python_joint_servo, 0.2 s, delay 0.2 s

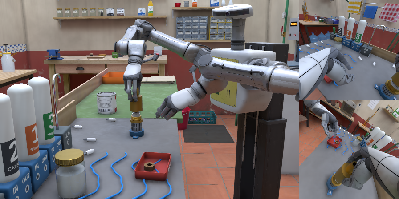R joints 109 58 -98 105 -72 37 -169, 556 -11 176, -2 4 -100, 58 81 2, 46, tips 14 20 134, 27 82 136, 7 82 135, -11 47 60. L joints 48 86 -36 139 -126 61 -62, 518 204 151, 31 -62 -72, -89 -45 0, 7, tips 16 -34 134, 17 -68 135, 7 -47 80, -11 -43 72. Torso joints 667. Base. Camera 900 1162 457, -32 -92 -23, -94 33 -1
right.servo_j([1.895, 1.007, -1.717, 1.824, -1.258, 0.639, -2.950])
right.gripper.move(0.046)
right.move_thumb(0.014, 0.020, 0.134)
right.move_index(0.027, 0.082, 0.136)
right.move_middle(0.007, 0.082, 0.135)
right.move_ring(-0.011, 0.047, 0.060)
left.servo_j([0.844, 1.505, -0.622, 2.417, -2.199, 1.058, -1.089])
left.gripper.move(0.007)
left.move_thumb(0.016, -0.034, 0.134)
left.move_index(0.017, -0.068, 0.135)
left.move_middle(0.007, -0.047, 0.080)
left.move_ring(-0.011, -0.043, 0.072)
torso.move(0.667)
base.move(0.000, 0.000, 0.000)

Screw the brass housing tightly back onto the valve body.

right.servo_j([1.879, 0.996, -1.740, 1.836, -1.299, 0.601, -2.924])
right.gripper.move(0.031)
right.move_thumb(0.016, 0.063, 0.119)
right.move_index(0.023, 0.060, 0.130)
right.move_middle(0.007, 0.061, 0.128)
left.servo_j([0.845, 1.503, -0.623, 2.418, -2.200, 1.061, -1.088])
left.move_index(0.017, -0.067, 0.135)
